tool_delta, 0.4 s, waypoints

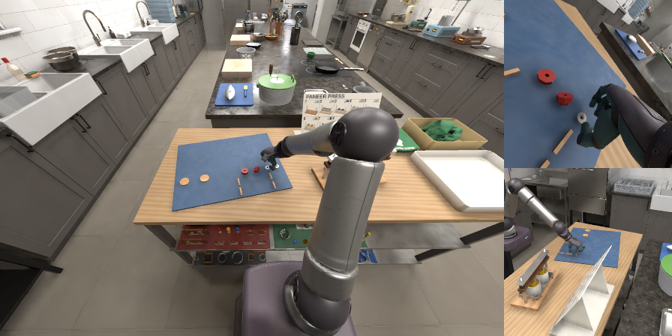R 81 626 584, 0 100 0, -51 0 86, 20, tips 17 22 106, 17 71 108, 6 43 74, -10 40 66, -22 39 60. Base. Head 0 48. Camera 1511, 0 74 67, 100 0 0

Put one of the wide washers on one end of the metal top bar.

R500498525500500501492t500505500i501495500m500500500r500500500l501500499 B500500500
